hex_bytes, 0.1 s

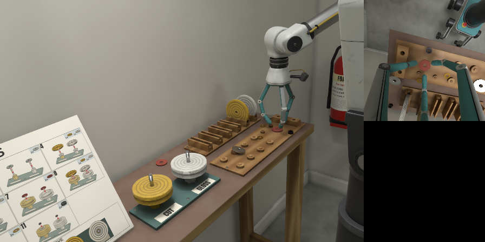R 293 484 1034, 0 100 0, -86 0 -51, 45, tips 0 -29 199, 25 14 199, -25 14 200. Base. Camera 515, -4 39 92, 99 10 0

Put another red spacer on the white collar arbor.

801800840800800800BE2800800800800800800800800800800800800
